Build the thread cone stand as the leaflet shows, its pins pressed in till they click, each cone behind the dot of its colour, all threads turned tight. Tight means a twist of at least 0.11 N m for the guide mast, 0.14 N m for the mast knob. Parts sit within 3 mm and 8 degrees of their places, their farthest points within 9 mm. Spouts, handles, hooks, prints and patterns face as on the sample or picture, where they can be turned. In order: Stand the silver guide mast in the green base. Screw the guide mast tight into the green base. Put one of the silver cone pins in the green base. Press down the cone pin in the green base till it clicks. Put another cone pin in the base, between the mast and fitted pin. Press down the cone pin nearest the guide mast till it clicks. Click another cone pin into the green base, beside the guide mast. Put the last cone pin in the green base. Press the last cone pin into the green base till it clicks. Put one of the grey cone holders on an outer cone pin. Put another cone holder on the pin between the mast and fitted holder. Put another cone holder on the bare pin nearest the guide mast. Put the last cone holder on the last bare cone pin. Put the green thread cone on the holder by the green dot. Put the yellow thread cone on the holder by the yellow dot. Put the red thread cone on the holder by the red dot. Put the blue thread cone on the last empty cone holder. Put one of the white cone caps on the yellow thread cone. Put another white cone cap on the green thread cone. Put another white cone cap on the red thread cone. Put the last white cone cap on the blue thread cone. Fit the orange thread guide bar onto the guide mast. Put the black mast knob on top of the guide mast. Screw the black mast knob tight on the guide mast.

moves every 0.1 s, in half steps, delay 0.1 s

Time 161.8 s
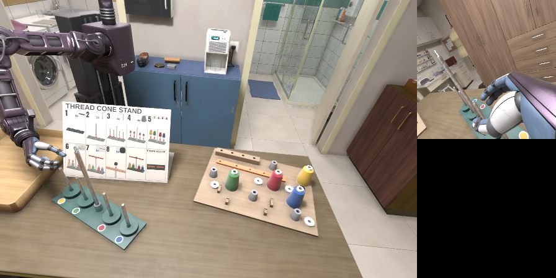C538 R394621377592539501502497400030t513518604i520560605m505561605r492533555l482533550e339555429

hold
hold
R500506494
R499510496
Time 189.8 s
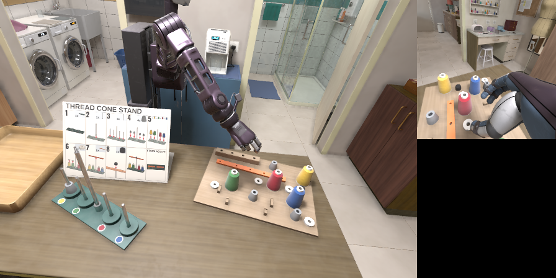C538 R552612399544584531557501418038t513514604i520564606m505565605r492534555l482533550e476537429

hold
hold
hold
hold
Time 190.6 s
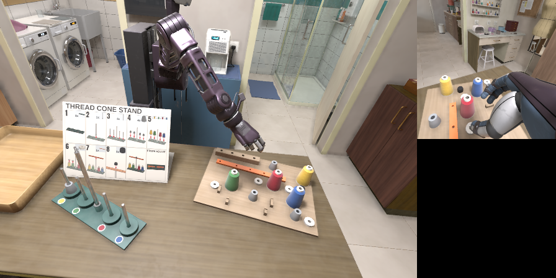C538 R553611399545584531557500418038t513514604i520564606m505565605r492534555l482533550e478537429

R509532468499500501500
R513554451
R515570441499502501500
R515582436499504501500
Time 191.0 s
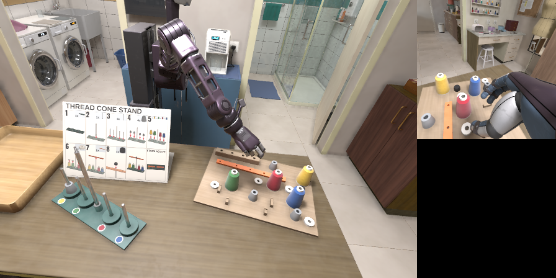C538 R554617394544584531557500418038t513514604i520564606m505565605r492534555l482533550e480543426

R515584436499504501500
R515582436499504501500
R515580439497506503500
R512568450497508503500
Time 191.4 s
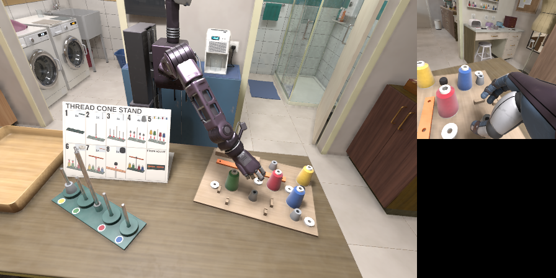C538 R556634383543585529556500417038t513514604i520564606m505565605r492534555l482533550e486558419

R509554462
R507530475499504501500
R505514482
hold
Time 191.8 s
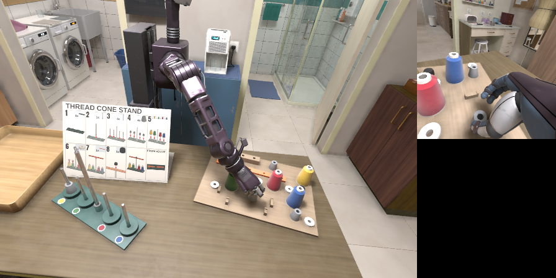C538 R557644378542587527553500415038t513514604i520564606m505565605r492534555l482533550e490568417

hold
hold
hold
R504504489
hold
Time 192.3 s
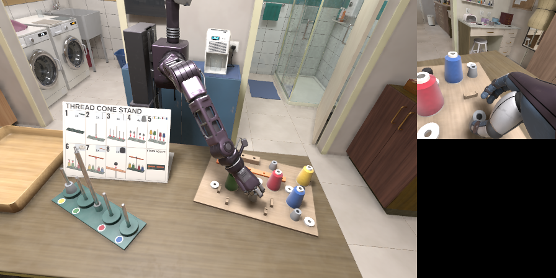C538 R557644377542587526553500415038t513514604i520564606m505565605r492534555l482533550e490568417

hold
hold
hold
R508522485
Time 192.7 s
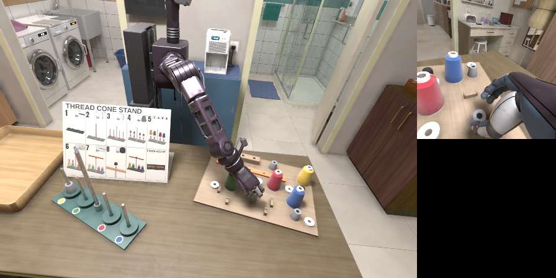C538 R556644378542587526553500415038t513514604i520564606m505565605r492534555l482533550e489568417

R509540484501502499500
R509548484
R508540485
R507526486
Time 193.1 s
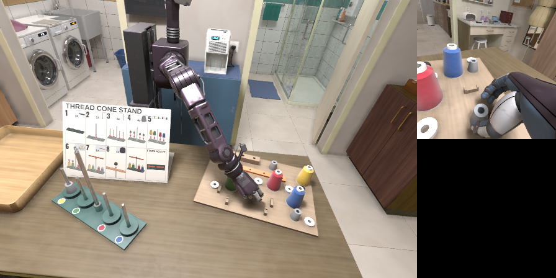C538 R557651377543586527552500415038t513514604i520564606m505565605r492534555l482533550e489573416

hold
hold
Rt500505500i500494500m500495500
hold
Rt500505500i500494500m500495500
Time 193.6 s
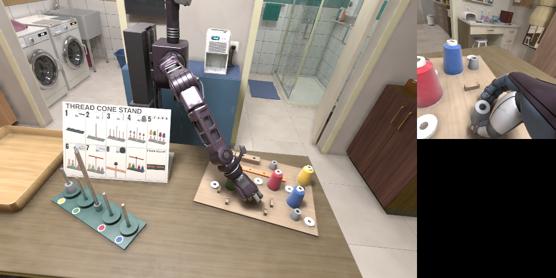C538 R557652378543586526552500415036t513515604i520563606m505564605r492534555l482533550e489575415

Rt500504500i500494500m500495500
Rt500504500i500494500m500495500
Ri500494500m500495500
Rt500499500i500498499m500495500
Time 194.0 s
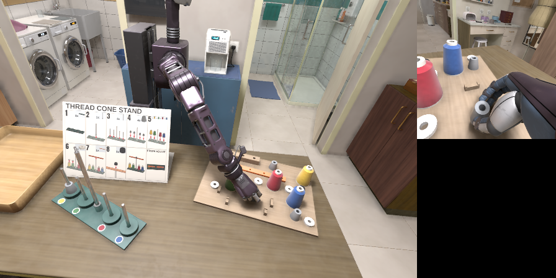C538 R557652377543586526552500415023t513520604i520555606m505557605r492534555l482533550e489575415

Rt500503500i499497499m500499500
Rt500511497i499494498m500497498r500500499l500500499
Rt501519495i498492498m500495497r500500497l500500498
R505504485t501520494i498490497m500493497
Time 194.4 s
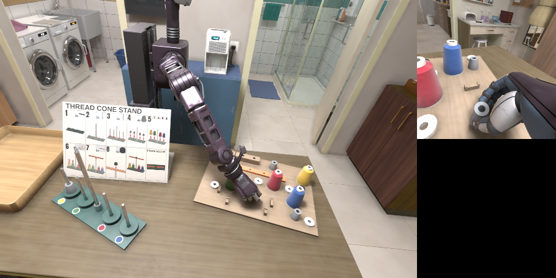C538 R557652377543586526552500415022t513520605i520553605m505555605r492534555l482533550e489575415

R505494485t502518495i498489497m500492497l501500498
R505480485r500500498l501500498
R507470486r500500498
R507468486r500500498l500500498
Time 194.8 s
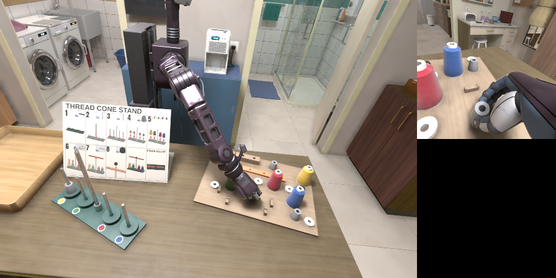C538 R557650377543586526552500415020t512522604i520553606m505555605r492534552l483533547e489573415

R507480486
Rr500500498l500500498
R505506488500500500500
hold
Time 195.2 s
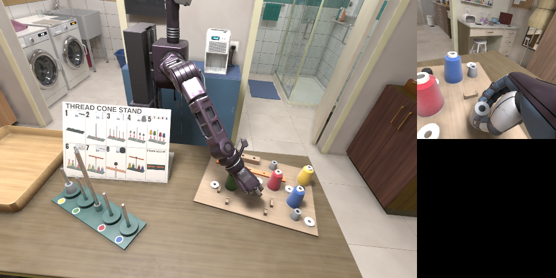C538 R557645377543586526552500415020t512521604i520553606m505555605r492533550l482533545e490569417

Rr499501499l500501499
R505488490500498500500
R500458494501494499500
R487432503501490499500
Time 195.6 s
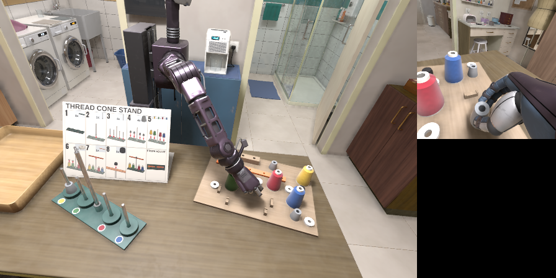C538 R557644378542587526553500415020t512521604i520553606m505555605r492534548l482534544e490568417

R471422515500486500500t503518495r500501499l500501499
R455426524500482500500
R441434533501480499500
R431444537503480500500
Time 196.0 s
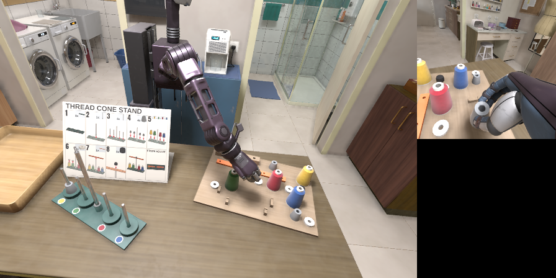C538 R551629382540587530561500421020t513521604i520553606m505555605r492535548l482535543e485554420

R424454538501478501500
R419462532501478501500
R415468527501476501500
R412476519503478500500
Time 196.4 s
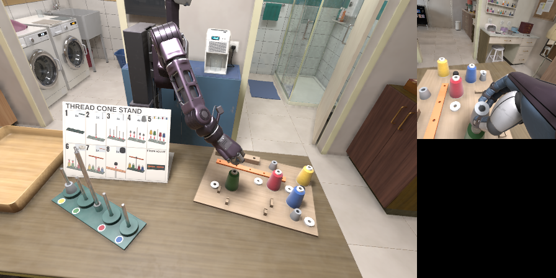C538 R535618391535587536571500430020t513521604i520553606m505555605r492535547l482535543e473542425

R416484508503482500500
R436492498501486501500
R471498494
hold
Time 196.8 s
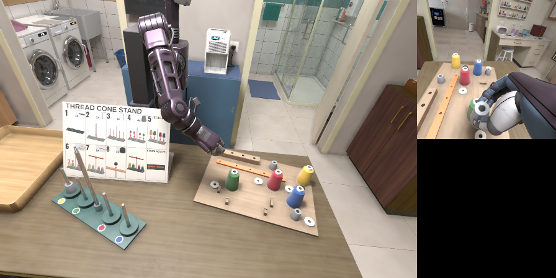C538 R518614395530586541580501439020t513521604i520553606m505555605r492535547l482535543e464538428

R505502493
hold
hold
hold
R503500492
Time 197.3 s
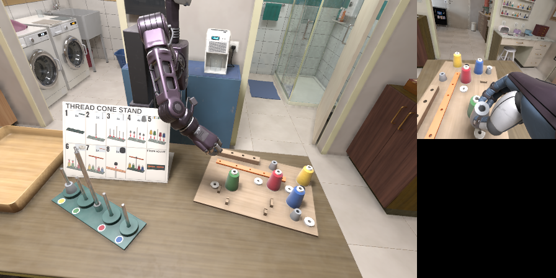C538 R517614394529586541580501440020t513521604i520553606m505555605r492535547l482535543e464537428

R506500492
hold
hold
hold
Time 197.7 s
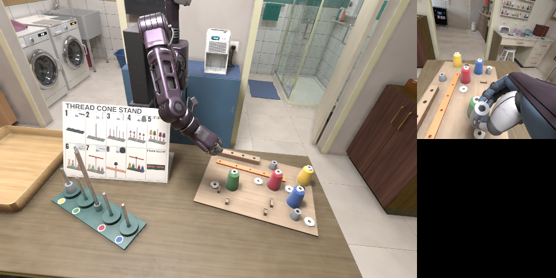C538 R517614394529586541580501440020t513521604i520553606m505555605r492535547l482535543e464537428

B499500499
R502502493 B492499493
B480498483
B466497470
R491500492500500497500 B454496459
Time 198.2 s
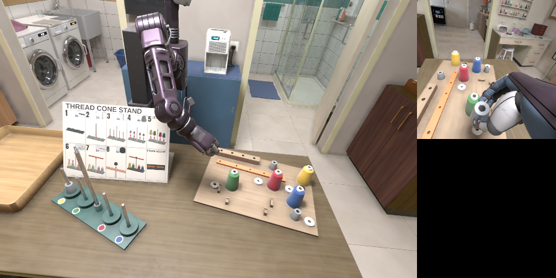C538 R512614393529587540579502439020t513521604i520553606m505555605r492535547l482535543e459537428

B446496453
B442496450
B443496450
B448496454
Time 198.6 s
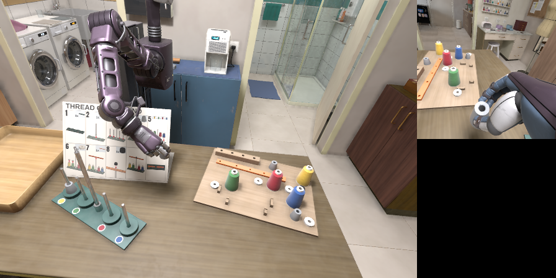C538 R470614386535586536570501429020t513521604i520553606m505554605r492535547l482535543e423538428

B457497461
B469498472
B483499485
hold
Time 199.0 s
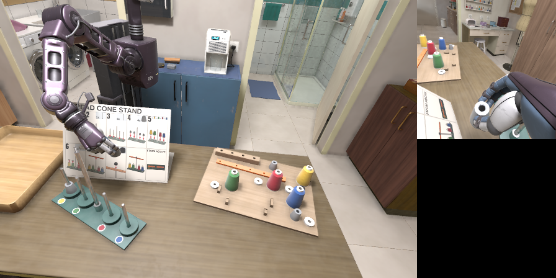C538 R432614386540586531561500421020t513521604i520553606m505554605r492535547l482535543e392538433

hold
R512502495
hold
hold
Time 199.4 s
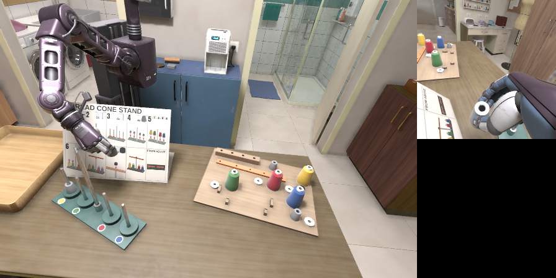C538 R432614386539586531561501420020t513521604i520553606m505554605r492535547l482535543e391537434

hold
hold
hold
R482496486
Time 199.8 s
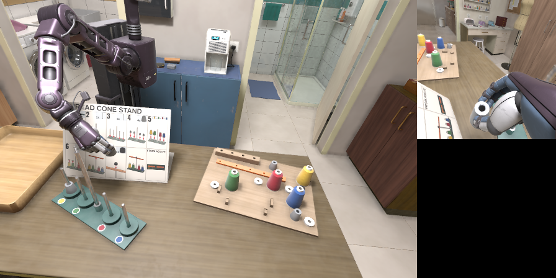C538 R431614386540586531561501420020t513521604i520553606m505554605r492535547l482535543e390537434

R459490475
R436490455
R426500437500502500500
R430514421500504500500
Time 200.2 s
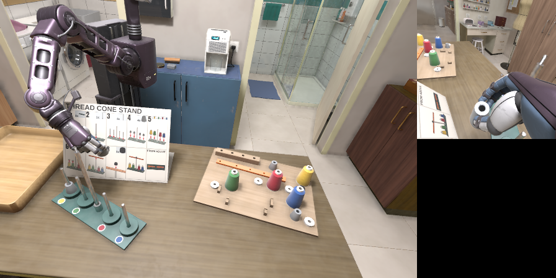C538 R424612383540586531561501420020t513521604i520553606m505554605r492535547l482535543e389538433

R444528413501506501500
R466536423501506501500
R485536441500506500500
R497524463
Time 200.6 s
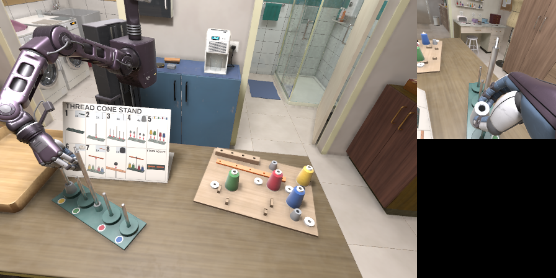C538 R411616368540586530558502418020t513521604i520553606m505554605r492535547l482535543e387552425

hold
hold
hold
hold
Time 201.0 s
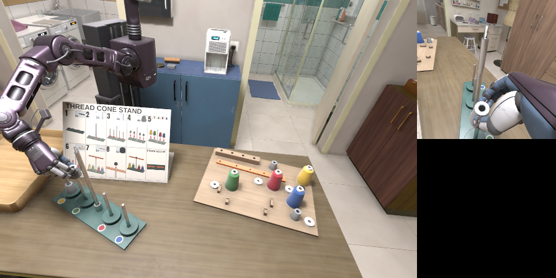C538 R411619365541586529556501417020t513521604i520553606m505554605r492535547l482535543e387556423

R504504489
hold
hold
R502504490
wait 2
R502506490
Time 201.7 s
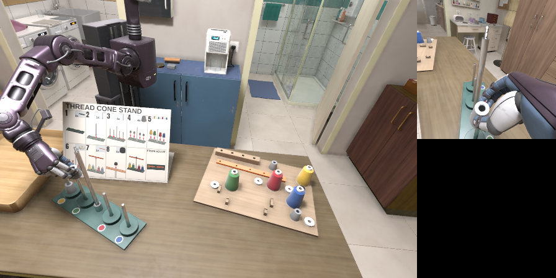C538 R411619365541586529556501417020t513521604i520553606m505554605r492535547l482535543e387556423

R502508490t501518495i499490497r500501499
R501512492497500500500
R501514492
R501514492
